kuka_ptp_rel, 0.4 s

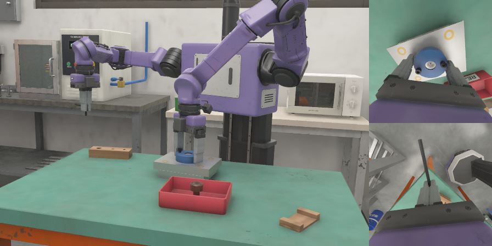R joints 133 86 54 120 -46 -115 -8, 411 -379 152, 0 0 -100, -98 20 0, 5. L joints 134 18 38 120 -47 -53 72, 400 96 61, 0 0 -100, 21 98 0, 80. Torso joints 721. Base. Camera 1257 769 360, -77 -62 -18, -63 78 2

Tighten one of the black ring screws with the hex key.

R: PTP_REL {A1 -2.34, A2 -11.35, A3 0.52, A4 4.75, A5 -0.44, A6 9.65, A7 -4.74}
R: GRIP(0.4)
L: PTP_REL {A1 0.87, A2 0.52, A3 0.31, A4 0.10, A5 1.22, A6 -0.97, A7 -0.47}
L: GRIP(90.0)
